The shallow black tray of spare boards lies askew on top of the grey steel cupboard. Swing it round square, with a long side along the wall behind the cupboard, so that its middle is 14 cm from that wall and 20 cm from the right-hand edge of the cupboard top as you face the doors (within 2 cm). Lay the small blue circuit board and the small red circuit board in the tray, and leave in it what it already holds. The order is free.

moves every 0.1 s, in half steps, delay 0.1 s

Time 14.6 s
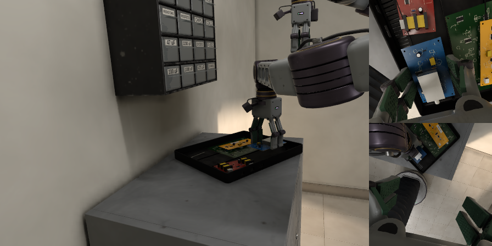C513 R598501483500600499544500590112e688460528 L564572467500600500444500583069e561510367

L504542500
L504532500500500500510
L502516501500500500508
hold
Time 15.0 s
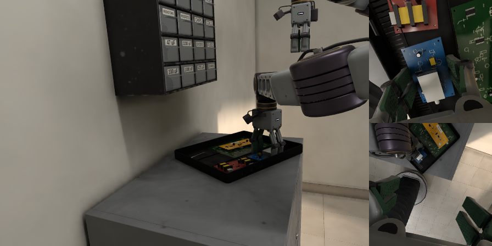C513 R598501483500600499544500590112e688460528 L564581467500600500443500582070e562514367

hold
hold
hold
L504484502
L503464499
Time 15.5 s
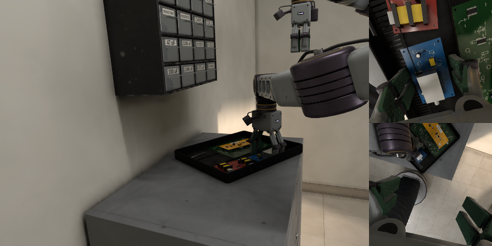C513 R598501483500600499544500590112e688460528 L564581467500600500443500582077e562514367

L500434496
L495420484500500500476
L483436454
L472468422500500500460
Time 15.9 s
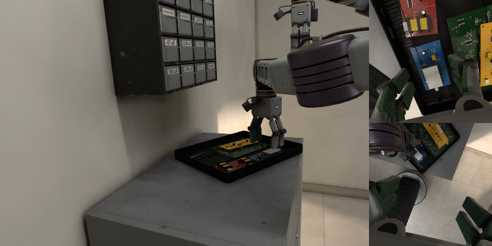C513 R598501483500600499544501590112e688460528 L562567463500600501444499583065e558508362

L464492405498500499461
L464500409498500499500
L474504430
L484502455
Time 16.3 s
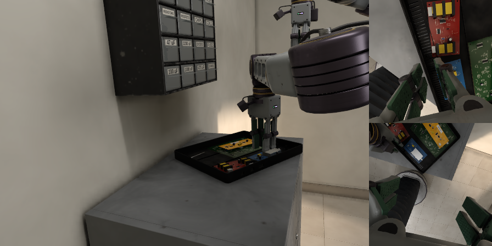C513 R598501482500600499544500590112e688460528 L554566445500600501444499583026e553508344

L494502479
hold
L503500499
hold
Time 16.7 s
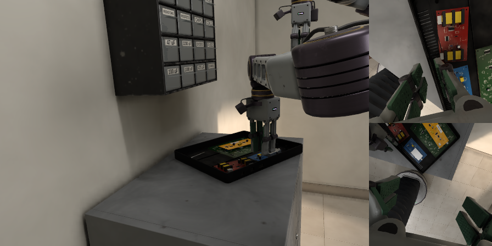C513 R598501483500600499544501590112e688460528 L553567442500600501444500583026e552508342

L503500499
L502512501
L502524501
L502534501
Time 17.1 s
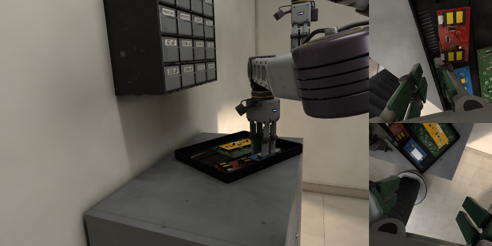C513 R598501483500600499544500590112e688460528 L553568442500600500443500582026e552508342

L502538501
L504536502499502502500
L504528502
L504514502
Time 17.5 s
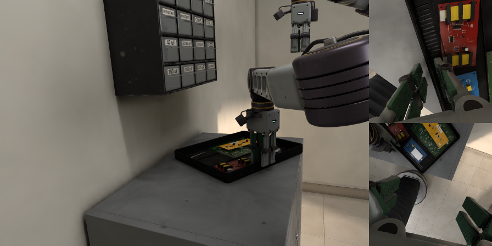C513 R598501483500600499544500590112e688460528 L553577442500600500444500583026e553512342

L502504501
hold
L502498501500500500474
hold
hold
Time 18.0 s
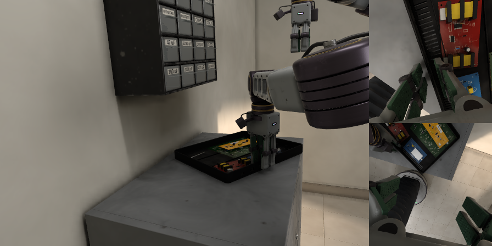C513 R598501483500600499544500590112e688460528 L553577442500600500444500583026e553512342

hold
hold
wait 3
L504500511500496500500
L504500524500492500500
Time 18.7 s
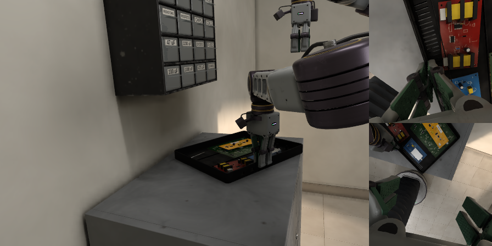C513 R598501483500600499544500590112e688460528 L553577442500600500444500583004e553512342

L502500541500484500500
L500500555500480500500
L501500567502476501500
L502500574502474501500
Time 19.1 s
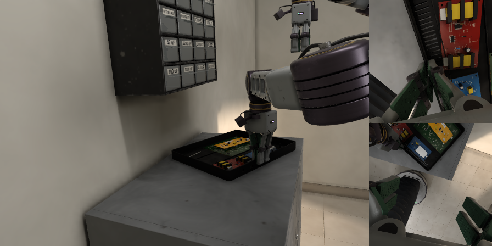C513 R598501483500600500544500590112e688460528 L553577449500600499436501577004e555512350

L501500576502472501500
L499500575502474501500
L499500575502474501500
L497500574502474501500
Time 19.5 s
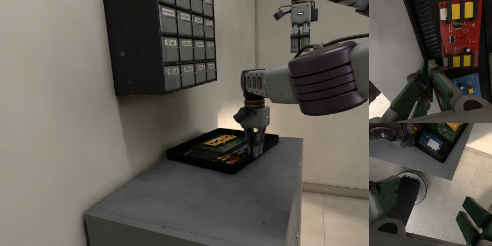C513 R598501483500600500544500590112e688460528 L553577465500600499422500562004e561512366

L497500570502476501500
L496500563502480501500
L499500548501484503500
L498500532501490503500
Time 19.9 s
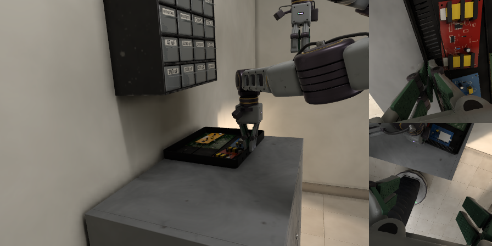C513 R598501483500600500544500590112e688460528 L552577480501600499412501547004e572510384

L498500517
L501500507502498501500
hold
hold
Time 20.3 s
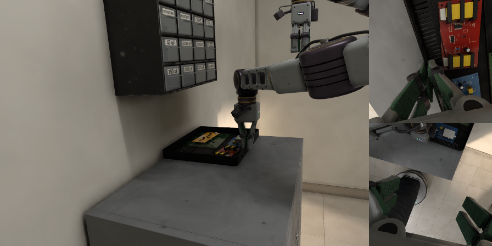C513 R598501483500600499544500590112e688460528 L552577483500600500410500544004e574510386

L502500501500500500516
hold
hold
hold
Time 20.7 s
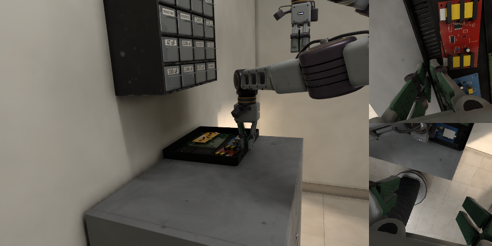C513 R598501483500600499544500590112e688460528 L552578483500600500410500544022e574510386

hold
hold
L503484499
L504466500
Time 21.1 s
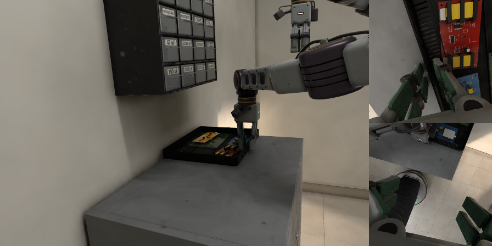C513 R598501483500600499544500590112e688460528 L552577483500600500410500544022e574510386

L507440495500500500503
L516428486500500500540
L528434469500500500540
L543454454e461502448
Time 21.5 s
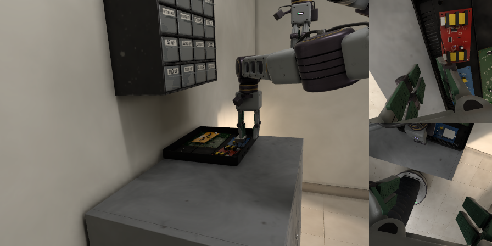C513 R598501483500600499544501590112e688460528 L554564480499600501410499544053e568505380

L549464446498500499540
L556468441498500499534
L552472443498500499540
L542480456
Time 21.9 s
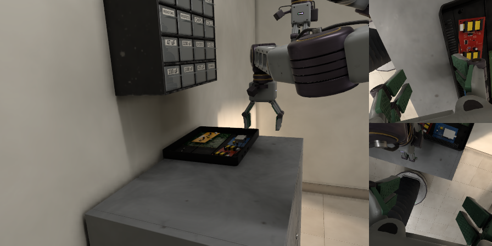C513 R598501483500600499544501590112e688460528 L563557470499600501410499544098e562506371

L529488472
hold
L505498498
hold
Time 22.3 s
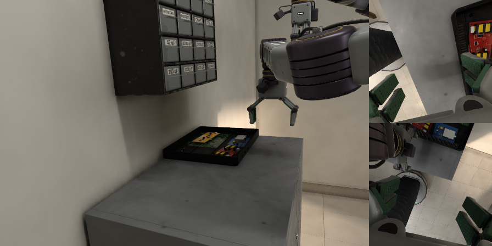C513 R598501483500600499544501590112e688460528 L568555465499600500410499544112e559506365

hold
hold
L504500500
hold
hold
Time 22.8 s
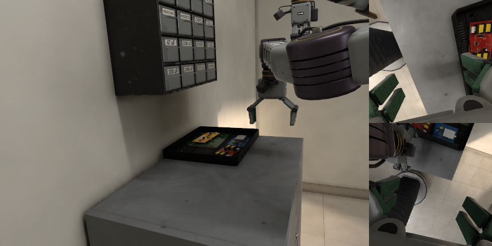C513 R598501483500600499544500590112e688460528 L568555464500600500410500544112e559506365

hold
hold
hold
hold
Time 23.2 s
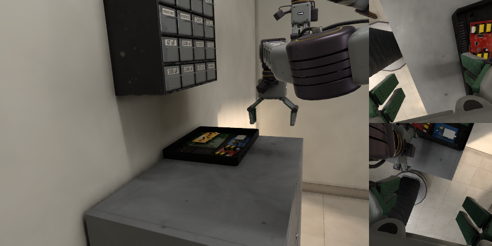C513 R598501483500600499544500590112e688460528 L568555464500600500410500544112e559506365

hold
hold
hold
hold
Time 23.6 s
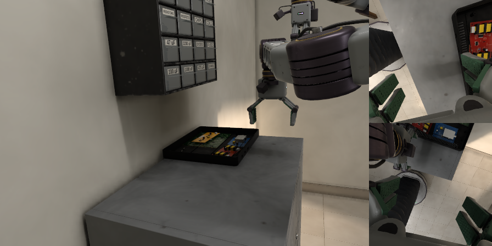C513 R598501483500600499544500590112e688460528 L568555464500600500410500544112e559506365

done
